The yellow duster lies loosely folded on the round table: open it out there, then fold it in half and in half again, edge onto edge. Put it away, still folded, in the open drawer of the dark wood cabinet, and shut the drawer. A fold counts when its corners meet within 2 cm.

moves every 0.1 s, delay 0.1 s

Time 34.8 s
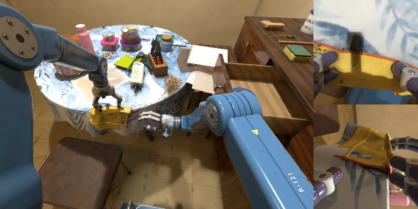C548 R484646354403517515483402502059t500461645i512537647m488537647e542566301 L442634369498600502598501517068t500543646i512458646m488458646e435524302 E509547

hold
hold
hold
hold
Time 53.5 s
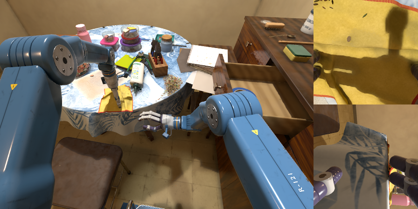C548 R484646354403517515483402502059t500461645i512537647m488537647e542566300 L447635387502600502531501405114t500566645i512436647m488434646e442537310 E509547

L497491497501510501500
L498480497
L500481497t500503500i500497500m500499500
L500490496501500501500t500504500
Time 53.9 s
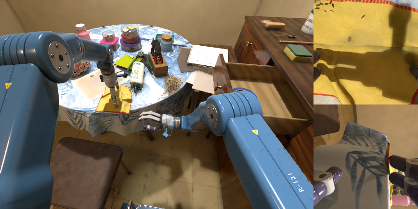C548 R484646354403517515483402503059t500461645i512537647m488537647e543565300 L447630387501600502520502402112t500564646i512436647m488434646e441534308 E509547

hold
Lm500499500
hold
hold
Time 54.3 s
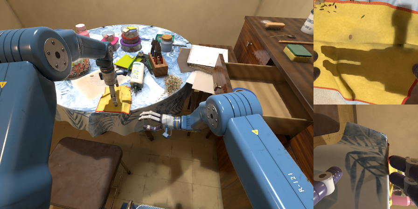C548 R484646354403517515483402503059t500461645i512537647m488537647e542565300 L447629386501600503520502402118t500568646i512433647m488433646e441534308 E509547

hold
hold
hold
hold
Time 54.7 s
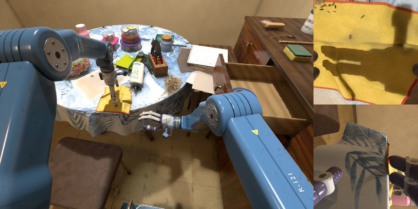C548 R484646354403517515483402503059t500461645i512537647m488537647e542565300 L447629386501600503520502402118t500568646i512433647m488433646e441534308 E509547

hold
hold
hold
hold
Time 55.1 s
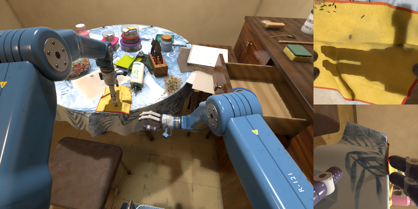C548 R484646354403517515483402503059t500461645i512537647m488537647e542565300 L447629387501600503520502402118t500568646i512433647m488433646e441534308 E509547

hold
hold
hold
hold
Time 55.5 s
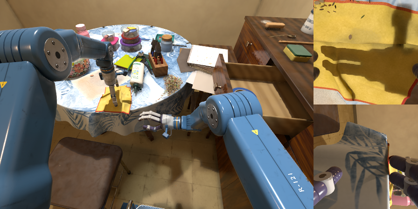C548 R484646354403517515483402503059t500461645i512537647m488537647e542565300 L447629387501600503520502402118t500568646i512433647m488433646e441534308 E509547

hold
hold
hold
hold
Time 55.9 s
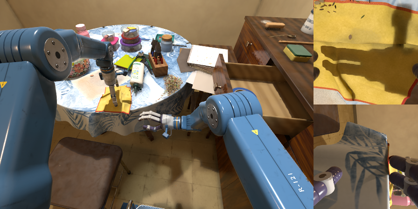C548 R484646354403517515483402503059t500461645i512537647m488537647e542565300 L447629387501600503520502402118t500568646i512433647m488433646e441534308 E509547

hold
hold
hold
hold
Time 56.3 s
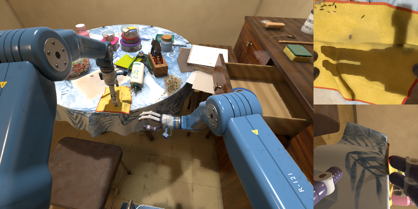C548 R484646354403517515483402503059t500461645i512537647m488537647e542565300 L447629387501600503520502402118t500568646i512433647m488433646e441534308 E509547

hold
hold
hold
hold
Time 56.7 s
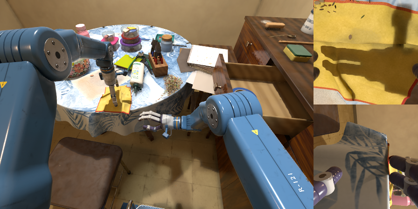C548 R484646354403517515483402503059t500461645i512537647m488537647e542565300 L447629387501600503520502402118t500568646i512433647m488433646e441534308 E509547

hold
hold
L501499497500507500500t500498500m500502500
L502499497501515500500t500493501i500504501m500505501
L502499496501519500500t500495500i500504500m500505500
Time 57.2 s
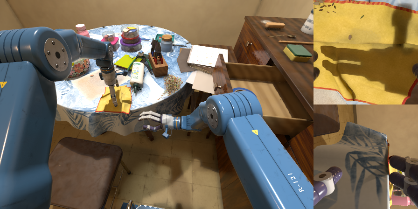C548 R484646354403517515483402503059t500461645i512537647m488537647e542566300 L447629386501600502513502401117t500567646i512433647m488434646e442534308 E509547

L502499496500519501500m500505500
L502499497500518501500t500499499i500503499m500504500
L502499497501519500500t500499500i500503500m500505500
L502499496501519500500t500498500i500504500
